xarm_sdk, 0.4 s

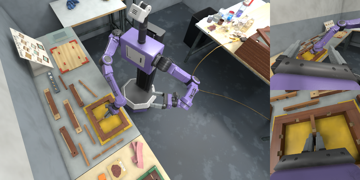R 623 87 39, 67 -24 -70, -33 -94 1, 13. L 388 346 347, 47 -88 -7, -85 -43 -31, 94. Base. Camera 765 454 1179, -38 -26 -89, -61 79 3
right.set_servo_cartesian([623.2, 87.1, 39.0, 179.2, -45.3, -18.7])
right.set_gripper_position(116)
left.set_servo_cartesian([388.2, 345.7, 347.0, -103.1, -71.6, -139.1])
left.set_gripper_position(850)
base.move(0.0, 0.0, 0.0)

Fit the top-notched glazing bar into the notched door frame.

right.set_servo_cartesian([621.8, 86.7, 38.6, 180.2, -45.1, -18.8])
right.set_gripper_position(216)
left.set_servo_cartesian([391.7, 349.6, 343.9, -103.0, -71.9, -139.3])
base.move(0.3, 0.0, 0.3)
